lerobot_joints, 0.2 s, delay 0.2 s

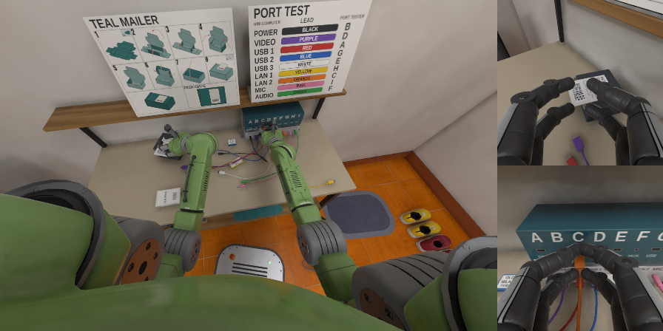R joints -18 -20 76 32 8 -23 93, 691 5 132, 88 30 -36, 32 -95 0, 0, tips 18 -4 146, 18 5 146, -18 8 147, -18 -9 148. L joints 0 -35 73 71 93 99 -57, 495 406 187, 31 83 -47, 94 -35 0, 13, tips 18 15 146, 18 -14 147, -18 -14 147, -18 15 147. Torso joints 700. Base. Camera 100 10 732, 52 7 -85, 13 -99 0
{"right_j1.pos": -18.0, "right_j2.pos": -19.5, "right_j3.pos": 75.9, "right_j4.pos": 32.5, "right_j5.pos": 7.9, "right_j6.pos": -22.8, "right_j7.pos": 93.2, "right_grip.pos": 0, "right_thumb_x.pos": 18.4, "right_thumb_y.pos": -4.0, "right_thumb_z.pos": 145.7, "right_index_x.pos": 18.4, "right_index_y.pos": 5.1, "right_index_z.pos": 146.3, "right_middle_x.pos": -18.4, "right_middle_y.pos": 8.0, "right_middle_z.pos": 147.4, "right_ring_x.pos": -18.4, "right_ring_y.pos": -9.4, "right_ring_z.pos": 147.5, "left_j1.pos": -0.1, "left_j2.pos": -35.0, "left_j3.pos": 73.3, "left_j4.pos": 70.9, "left_j5.pos": 92.9, "left_j6.pos": 98.7, "left_j7.pos": -56.7, "left_grip.pos": 10, "left_thumb_x.pos": 18.4, "left_thumb_y.pos": 14.7, "left_thumb_z.pos": 146.5, "left_index_x.pos": 18.4, "left_index_y.pos": -14.5, "left_index_z.pos": 146.6, "left_middle_x.pos": -18.4, "left_middle_y.pos": -14.5, "left_middle_z.pos": 146.6, "left_ring_x.pos": -18.4, "left_ring_y.pos": 14.5, "left_ring_z.pos": 146.6, "t1.pos": 700.3, "forward.pos": 0.0, "left.pos": 0.0, "turn_left.pos": 0.0}

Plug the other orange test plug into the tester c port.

{"right_j1.pos": -18.2, "right_j2.pos": -16.4, "right_j3.pos": 74.3, "right_j4.pos": 30.8, "right_j5.pos": 7.0, "right_j6.pos": -22.6, "right_j7.pos": 94.0, "right_grip.pos": 0, "right_thumb_x.pos": 18.4, "right_thumb_y.pos": 24.4, "right_thumb_z.pos": 126.3, "right_index_x.pos": 18.4, "right_index_y.pos": -35.5, "right_index_z.pos": 114.6, "right_middle_x.pos": -18.4, "right_middle_y.pos": -34.9, "right_middle_z.pos": 114.4, "right_ring_x.pos": -18.4, "right_ring_y.pos": 34.5, "right_ring_z.pos": 114.6, "left_j1.pos": -0.1, "left_j2.pos": -34.7, "left_j3.pos": 73.2, "left_j4.pos": 70.6, "left_j5.pos": 92.9, "left_j6.pos": 98.7, "left_j7.pos": -56.6, "left_grip.pos": 10, "left_thumb_x.pos": 18.4, "left_thumb_y.pos": 14.8, "left_thumb_z.pos": 147.0, "left_index_x.pos": 18.4, "left_index_y.pos": -14.8, "left_index_z.pos": 146.7, "left_middle_x.pos": -18.4, "left_middle_y.pos": -14.7, "left_middle_z.pos": 146.7, "left_ring_x.pos": -18.4, "left_ring_y.pos": 14.8, "left_ring_z.pos": 146.7, "t1.pos": 700.3, "forward.pos": -0.1, "left.pos": 0.0, "turn_left.pos": 0.0}
